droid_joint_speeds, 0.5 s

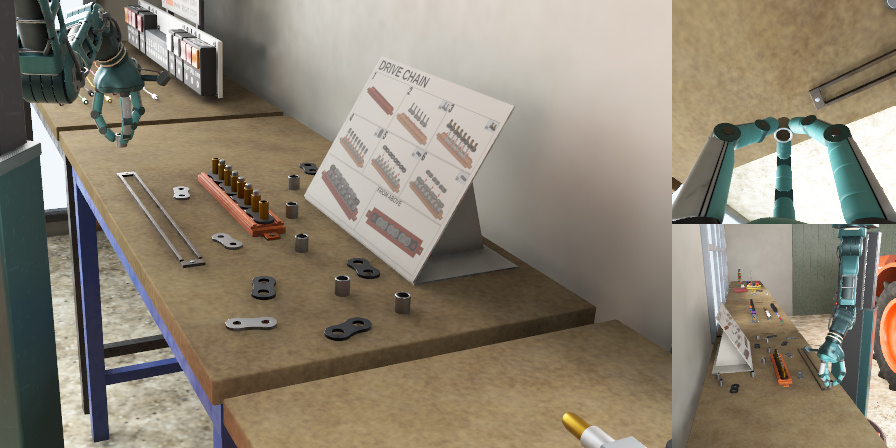R joints -12 22 86 -22 -74 -147, 556 65 69, 0 0 -100, -93 36 0, 17, tips 0 -17 152, 14 8 152, -16 9 152. Torso joints 743. Base. Camera -1065 -699 551, 92 18 -35, 20 -98 4

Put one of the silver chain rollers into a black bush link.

[0.41, -0.10, 0.30, -0.07, -0.22, 0.04, 0.99, 0.000, 0.000, 0.000, 0.000, 0.000, 0.000, 0.000, 0.000, 0.000, 0.000, 0.000, 0.000, 0.000]
